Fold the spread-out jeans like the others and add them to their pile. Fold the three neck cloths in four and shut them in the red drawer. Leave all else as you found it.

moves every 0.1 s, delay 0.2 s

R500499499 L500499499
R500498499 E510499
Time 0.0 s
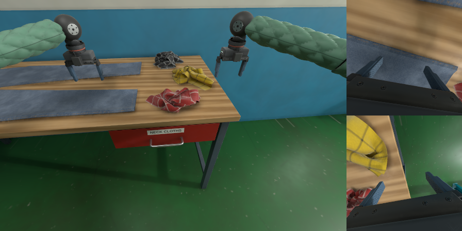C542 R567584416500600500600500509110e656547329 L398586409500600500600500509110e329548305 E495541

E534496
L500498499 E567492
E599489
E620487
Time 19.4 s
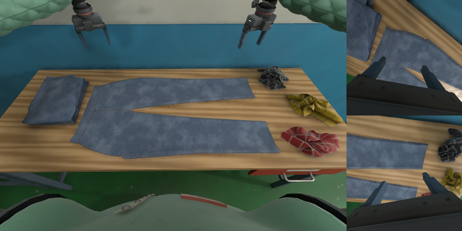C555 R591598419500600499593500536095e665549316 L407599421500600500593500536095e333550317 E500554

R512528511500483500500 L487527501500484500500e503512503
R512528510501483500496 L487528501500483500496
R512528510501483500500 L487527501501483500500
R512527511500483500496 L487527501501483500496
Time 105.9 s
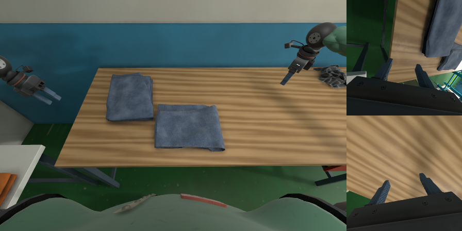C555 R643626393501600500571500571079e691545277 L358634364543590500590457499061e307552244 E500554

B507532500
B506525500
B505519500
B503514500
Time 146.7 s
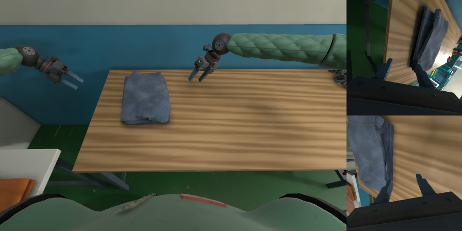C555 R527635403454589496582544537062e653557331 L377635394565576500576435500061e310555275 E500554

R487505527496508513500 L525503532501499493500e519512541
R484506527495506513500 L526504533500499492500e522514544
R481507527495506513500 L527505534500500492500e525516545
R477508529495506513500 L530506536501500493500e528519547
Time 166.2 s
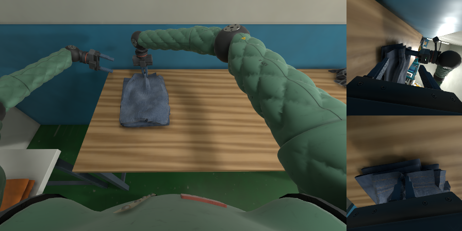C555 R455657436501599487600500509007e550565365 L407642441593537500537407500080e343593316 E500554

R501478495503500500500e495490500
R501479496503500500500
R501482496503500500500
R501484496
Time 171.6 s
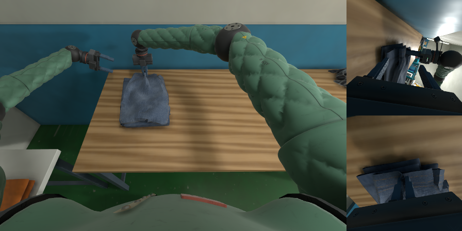C555 R455656436501599486600500509007e550564365 L407642441593537500537407500080e343593316 E500554

R501500499
hold
hold
R501499499500500500515
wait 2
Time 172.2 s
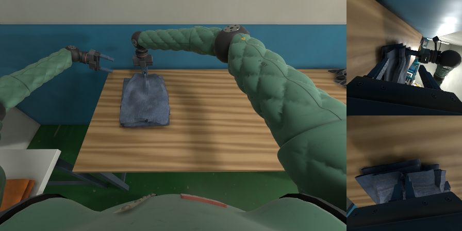C555 R455657436501599486600500509007e550566365 L407642441593537500537407500080e343593316 E500554

hold
R501499499500500500516
hold
R501498498
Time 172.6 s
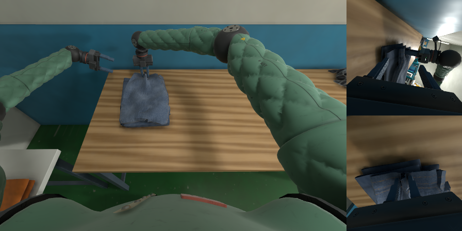C555 R455658436501599486600500509022e550566365 L407642441593537500537407500080e343593316 E500554

hold
R501499499501500500514
R501499499
R501498498500500500512
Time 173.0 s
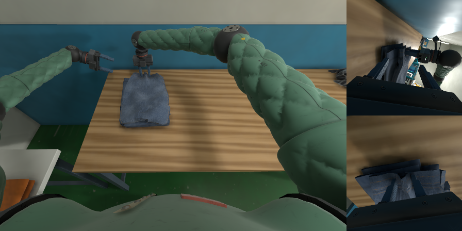C555 R455657436501599486600500509038e550566365 L407642441593537500537407500080e343593316 E500554

hold
hold
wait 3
R502492499
R502485499
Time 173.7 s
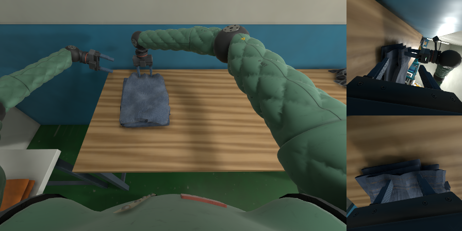C555 R455657436501599486600500509063e550566365 L407642441593537500537407500080e343593316 E500554

R503478499
R504475498500500501500e495495500 L502498498500500501497
R508475498502501505500e510492501 L504498497500499503500
R514475498503501510500 L507499496500497505497
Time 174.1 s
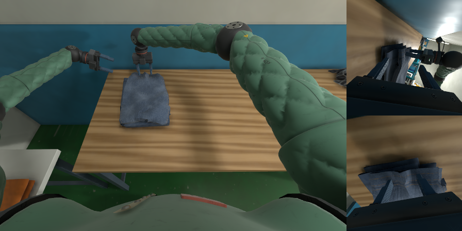C555 R456652436501599486600500509064e552563366 L407642441593537500537407500080e343593316 E500554

R527477497504501513500 L514499493500496506500
R537478495504501516500 L521501490500496508497
R541481495504501517500e562507493 L524501490500497508500
R540485495504501516500 L523501492500497507500
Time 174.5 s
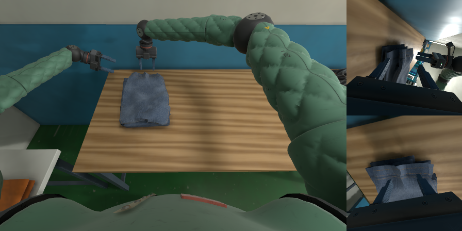C555 R462642435489599490599512508064e569557366 L411642439590543503543410502074e341592313 E500554

R534490497503501516500 L519501495500497506500
R529495497501500517503 L515502497499498505500e508498510
R526499497499500517500 L513502498499499503500e510499513
R525498498498500517500 L513501499500500502500
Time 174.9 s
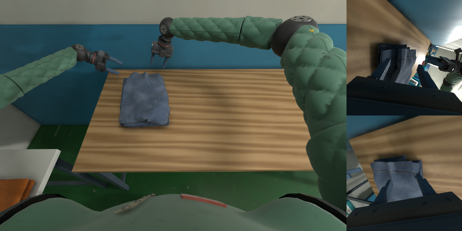C555 R477636434465594497593535508064e597559361 L419643436585553507552415504071e337589312 E500554

R525499498498500517500 L513502498500500503500
R524499497498500516500 L513501498500500503500
R523500497498500516500 L512501498500500503500
R521502497499500517503e516536483 L510503498500500503500
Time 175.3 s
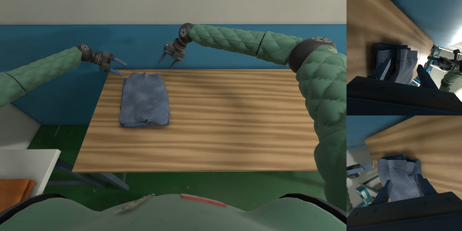C555 R488636433443582495581558507067e615571353 L425645436582556507556417505071e338588313 E500554

R520505498499500517500e512537483 L509503499500500503500
R518506499499500516500e507537484 L508503499
R514506499499500514500 L506502499500500502500
R510505499499500510500 L504501499
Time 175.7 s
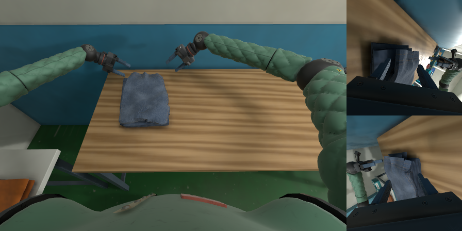C555 R497637433425565493565576506070e626585345 L429647436580560507560420505071e339587315 E500554

hold
hold
R500498498
hold
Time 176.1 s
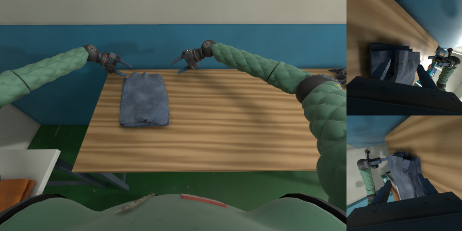C555 R501640433416553492553585505070e628594339 L430648436579561507561421505071e339587316 E500554

hold
hold
R502499500
L502499499
R501499499500500501500
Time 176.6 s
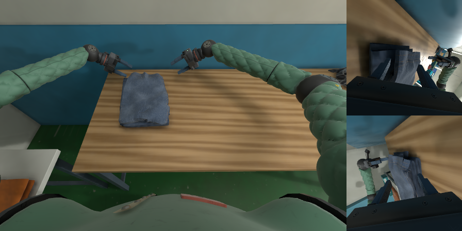C555 R501640433416553492553585505070e629594339 L430648436579561507561421505071e340587316 E500554

hold
hold
hold
L503499500
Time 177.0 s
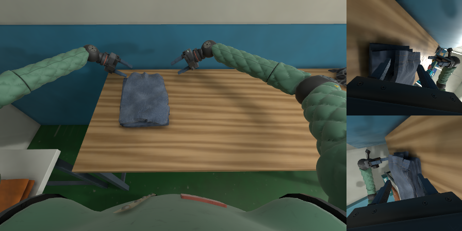C555 R502640433415553492553585505070e629595339 L430648436579561507561421505071e340587316 E500554

L506501500
L509503499
L511502499
L513501499
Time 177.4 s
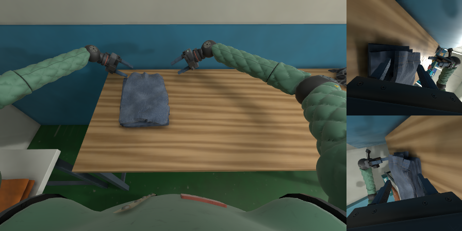C555 R502640433415553492553585505070e629595339 L432649436579561507561421505071e340588317 E500554

L513499499
L512499498
L513498498e511501511
L513498497
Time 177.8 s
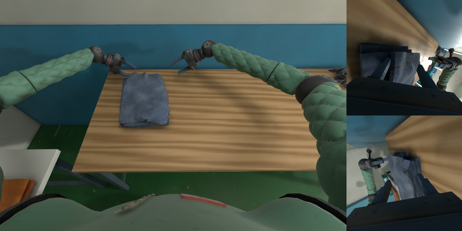C555 R501640433415553492553585505070e628595339 L437650436579561507561421505071e342589318 E500554

L513497498
L514499497
L514498498
L511498498
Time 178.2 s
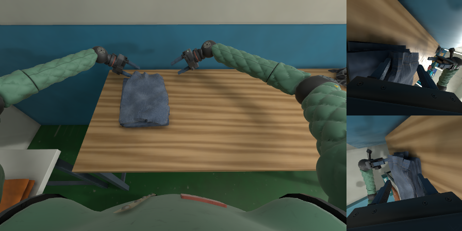C555 R502640433415553492553585505070e628595339 L442650436579561507561421505071e343589319 E500554

L508498498
L504499499
hold
hold
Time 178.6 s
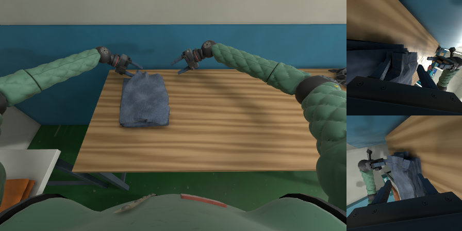C555 R501640433415553492553585505070e628595339 L446650435579561507561421505071e344589321 E500554

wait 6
L501499499500500500491
L500501499500500500483
L500502498
L500501498500500500478
L500500499
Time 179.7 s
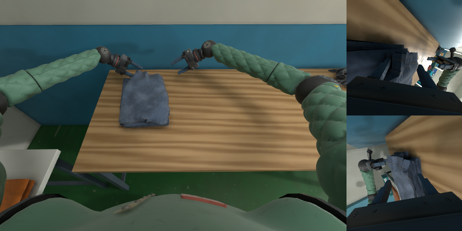C555 R501640433415553492553585505070e628595339 L446651435579561507561421505068e345589321 E500554

L500501499500500500492
L500501499
L499501499501500500492
L499501499
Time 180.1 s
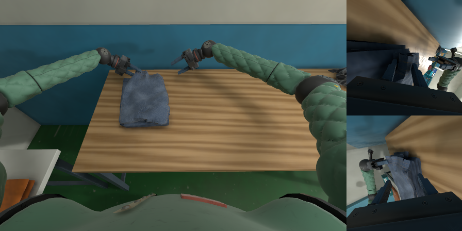C555 R501640433415553492553585505070e628595339 L445652435579561507561421506038e345590320 E500554

L500501499500500500490
L500501499
L500501498500500500495
L500501498
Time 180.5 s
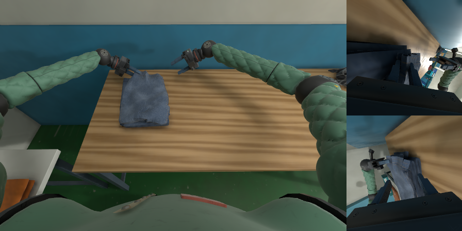C555 R501640433415553492553585505070e628595339 L444653435579561507561421505021e345591320 E500554

L500501499
hold
hold
L501498499500500500492
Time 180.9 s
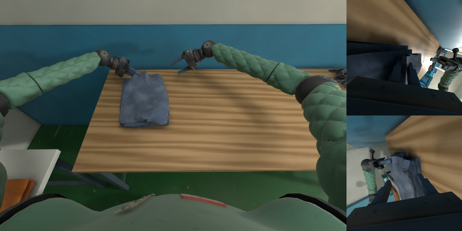C555 R501640433415553492553585505070e628595339 L444654435579561507561421505016e345591320 E500554

L501498499500500500492
hold
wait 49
R493501501500500499500
R485504503500500497500
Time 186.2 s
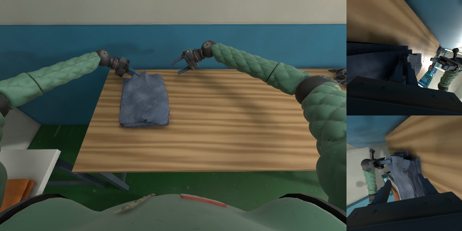C555 R501640433415553492553585505070e628595339 L444654435579561507561421505009e345591320 E500554

R477507505501500496500 L501499499
R473509507501501495500e467499519
R472509505500500495500e466497519
R475508504501500495500
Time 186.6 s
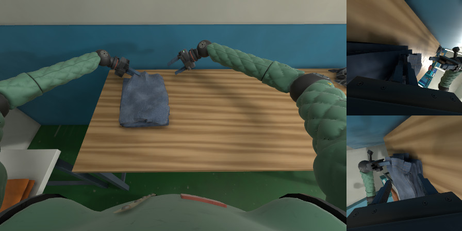C555 R495643435417556493556583505070e623595343 L444655435579561507561421505009e345592320 E500554

R479508502
R480506500500500499500
R483506499
R484505499
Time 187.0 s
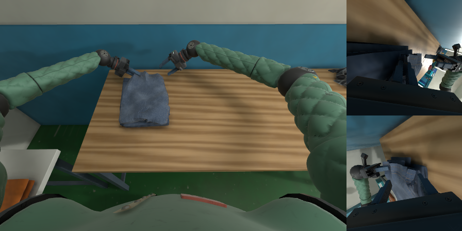C555 R484647437421561493561579506070e613593348 L444654435579561507561421505009e345591320 E500554

R486503499
R486500498e480502507
R488499498
R489498498
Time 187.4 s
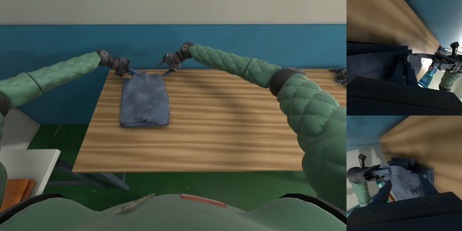C555 R476650437421561493561579505070e607595350 L444654435579561507561421505009e345591320 E500554

R488498497
R488498497
R488498498
R488498498
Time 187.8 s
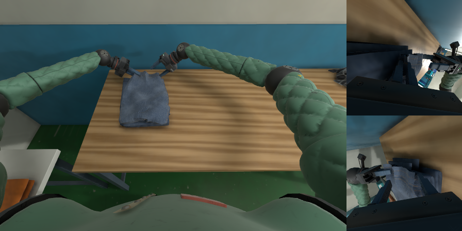C555 R471650436421561493561579505070e603594352 L444654435579561507561421505009e345591320 E500554

R490498498
R493498498
hold
hold
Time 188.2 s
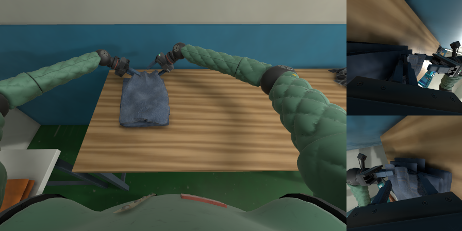C555 R465650436421561493561579505070e600594353 L444654435579561507561421505009e345591320 E500554

hold
hold
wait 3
R501500499500500500492
R502501499500500500484
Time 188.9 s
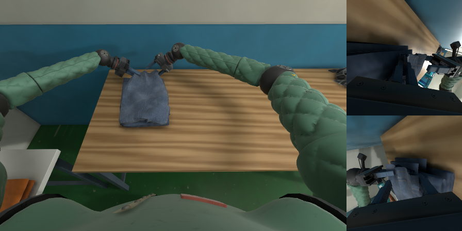C555 R465650436421561493561579505070e599595353 L444654435579561507561421505009e345591320 E500554

R502502499
R502502500501500500492
R502502499
R502501499500500500492
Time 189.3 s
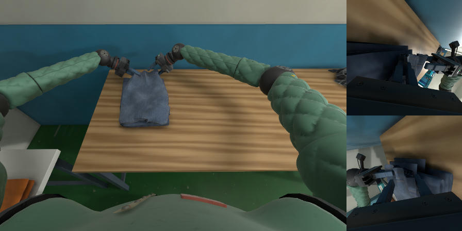C555 R465651436422562493561579505046e599595353 L444654435579561507561421505009e345591320 E500554

R502501499
R502501499500500500492
R503502499
R503502499500501500492
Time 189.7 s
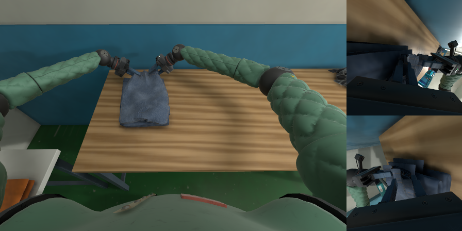C555 R465652436422562493561579505030e599596353 L444654435579561507561421505009e345591320 E500554

R502501499
R502501499500500500493
R502501499
R501501499e489503502
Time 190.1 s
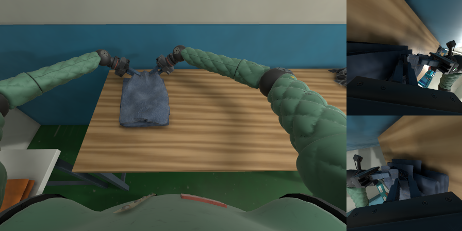C555 R466654436422562493562579505016e599597352 L444654435579561507561421505009e345591320 E500554

hold
hold
hold
R501498499500500501492
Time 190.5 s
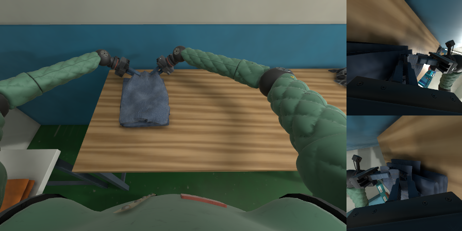C555 R466655436422562493562579505016e599596352 L444654435579561507561421505009e345591320 E500554

R501498499500500501492
R501499499501500500492
R501498499501500500494
R501498499500500500494
R500498499500500500494
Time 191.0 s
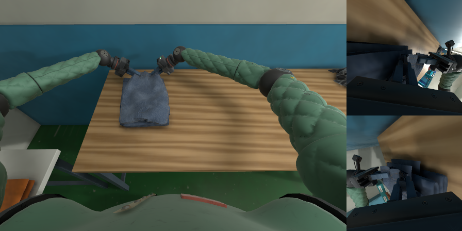C555 R466655436421561493561579505011e599597352 L444654435579561507561421505009e345591320 E500554

R500498499500500500495
R501498499500500500495
R501498499500500500495
hold
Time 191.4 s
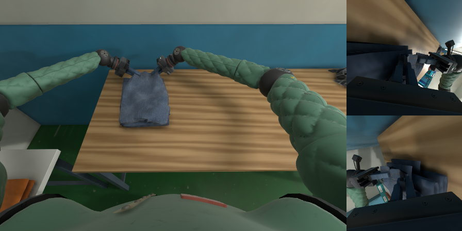C555 R466655436422562493561579505009e599597352 L444654435579561507561421505009e345591320 E500554

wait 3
R501496499503500502500 L501495498503500499500
R502492498506500504500 L500492497506500497500
R504488496509499507500 L499489496510501495500e498508493
R504485495511499509500 L499486494513501494500
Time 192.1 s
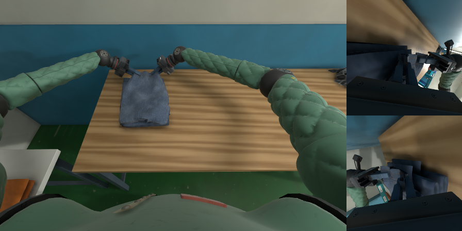C555 R467654436420560494560580507009e600597352 L444653435580560509560420503009e345592319 E500554

R505484494512499510500 L499483493513501493500
R505483493512499510500 L499484492513501493500
R504484492513498509500 L499483492514502493500
R505483492514497508500e506517489 L498483490515503495500
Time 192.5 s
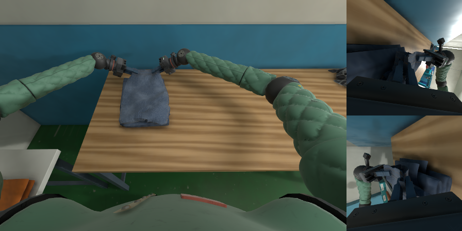C555 R468648434413550502549584522009e607603347 L444648433585550517552416487008e340594313 E500554

R505483490513497507500 L498483489514503496500
R507483488514497506500 L498482488514503496500
R507483486514497506500 L498483486515503496500
R507482485514497506500 L498482485515503497500e497511487
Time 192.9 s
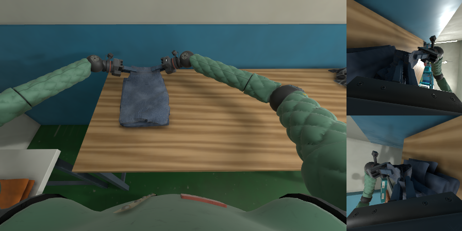C555 R468642430408539508538583540009e612609342 L444641428589539523545417467009e336599305 E500554

R507482484514497506500 L497481483515503497500e496510486
R507481483514497506500 L497480482515503496500e497511485
R507480482514497506500 L497480481515503496495
R507479481514496506500 L497478481514503496495
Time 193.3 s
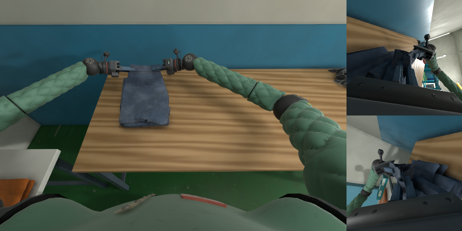C555 R470634424405528511529576558009e617615336 L444634422592528526538424447009e333603298 E500554

R508478480514496506500 L498478479514502497495
R509476478514497505500e506513487 L498476477514502498500
R509473475513497504500 L498473474514503499500
R509470472513497503500 L497470471514503499500
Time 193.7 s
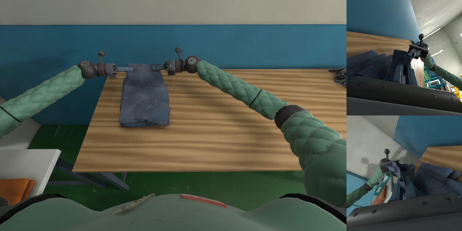C555 R471626416402517511520564574009e620623329 L444626414594518528532436430008e330607289 E500554

R510468469514497502500 L497467468514503499500e489495481
R510466467514497502500 L497466466513502500500e488492481
R510466466513497503500 L497465465513502500500e489494480
R511467465513498503500 L498466464514503500500e493502479
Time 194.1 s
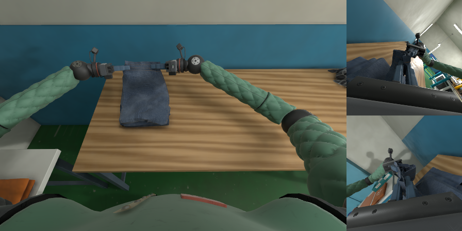C555 R472614404401511510514549586009e626624324 L445613401596511526528451417008e325606281 E500554

R511468467512498502500 L498467467513502500500e496506479
R511467467512499501500 L497467466512501500500
R510465467511499501500e516489496 L497466466511501500500
R510465467510499501500e517486498 L497465466510500501500
